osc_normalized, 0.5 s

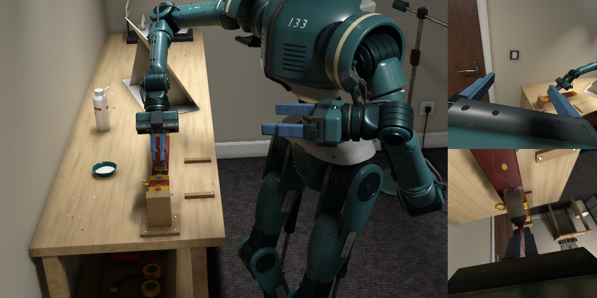R 402 -144 156, 34 62 -71, -88 47 0, 10. L 366 309 436, 67 -74 -7, -74 -66 -13, 110. Base. Camera 942 1068 890, -46 -75 -48, -85 53 -2

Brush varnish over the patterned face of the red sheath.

[-0.039, -0.069, 0.002, 0.000, 0.000, 0.000, 1.00, 0.000, 0.000, 0.000, 0.000, 0.000, 0.000, -1.00, 0.000, 0.000, 0.000]
